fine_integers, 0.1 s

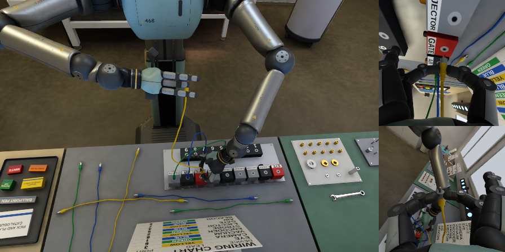R 466 61 523, 1 99 -17, 77 11 63, 6, tips 0 -14 128, 23 79 145, 0 9 131, -23 81 144. L 591 126 95, 2 -49 -87, 99 10 -3, 7, tips 0 15 129, 23 -79 145, 0 -9 131, -23 -81 144. Base. Camera 979 -16 1049, -55 10 -83, 10 99 5
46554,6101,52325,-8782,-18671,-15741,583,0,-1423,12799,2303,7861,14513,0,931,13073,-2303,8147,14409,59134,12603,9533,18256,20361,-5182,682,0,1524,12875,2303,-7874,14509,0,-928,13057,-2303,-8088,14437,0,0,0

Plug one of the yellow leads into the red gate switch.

46547,6126,52329,-8779,-18670,-15741,0,0,159,11625,2303,7852,14519,0,-1519,11179,-2303,8141,14414,59134,12526,8531,18248,20342,-5171,0,0,-82,11950,2303,-7843,14524,0,1762,10753,-2303,-8082,14442,-3,-3,2
